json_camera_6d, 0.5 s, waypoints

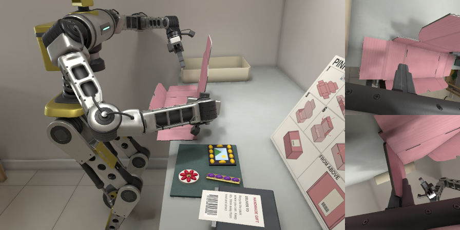R 107 -45 951, 4 -15 99, -99 -11 2, 3. L 48 -238 1198, 27 96 -1, -14 2 -99, 0. Base. Camera 1230, -6 -90 -44
{"right": {"position": [0.107, -0.045, 0.951], "rotation": [-0.104, 0.983, 0.152, -0.994, -0.108, 0.023], "gripper": 0.003}, "left": {"position": [0.048, -0.238, 1.198], "rotation": [0.952, -0.272, -0.137, -0.136, 0.025, -0.990], "gripper": 0.000}, "base": [0.000, 0.000, 0.000]}

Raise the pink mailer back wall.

{"right": {"position": [0.119, -0.046, 0.950], "rotation": [-0.096, 0.984, 0.151, -0.995, -0.101, 0.025], "gripper": 0.000}, "left": {"position": [0.048, -0.237, 1.197], "rotation": [0.952, -0.272, -0.138, -0.136, 0.027, -0.990], "gripper": 0.000}, "base": [-0.010, 0.000, 0.000]}
